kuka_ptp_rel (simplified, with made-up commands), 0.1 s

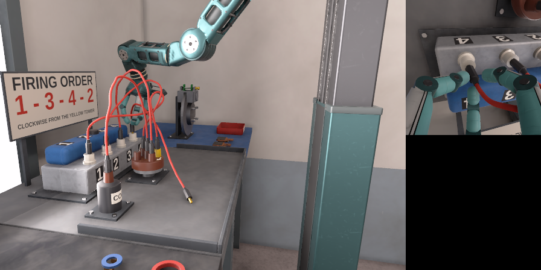R joints 16 33 62 -23 -99 -79, 541 -137 948, 15 24 -96, 48 83 29, 20, tips 0 -15 152, 20 11 152, -15 9 153. Torso joints 836. Base. Camera 98 814 1130, 19 -96 -22, -98 -19 2

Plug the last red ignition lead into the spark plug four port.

PTP_REL {A1 -0.09, A2 -0.12, A3 0.14, A4 -0.02, A5 -0.04, A6 0.08}
GRIP(15.9)
SET_thumb({thumb_x 0.0, thumb_y 1.9, thumb_z -1.0})
SET_index({index_x -2.3, index_y -1.4, index_z -1.1})
SET_middle({middle_x 0.6, middle_y -0.7, middle_z -1.3})
